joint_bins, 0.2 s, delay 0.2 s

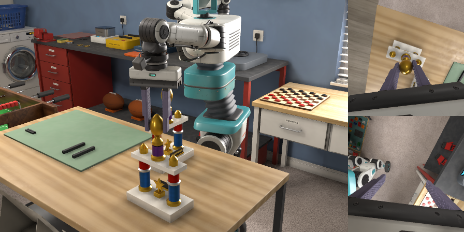R joints 105 6 68 127 65 97 43, 138 -506 1093, 0 0 -100, 0 -100 0, 128. L joints 67 132 -69 53 -79 101 -157, -68 773 1106, 0 0 -100, 99 15 0, 40. Torso joints 396. Base. Camera -508 1646 1506, 38 -85 -35, -92 -40 -1

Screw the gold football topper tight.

128 128 128 128 128 128 128 255 128 128 128 128 128 128 128 103 128 128 128 128
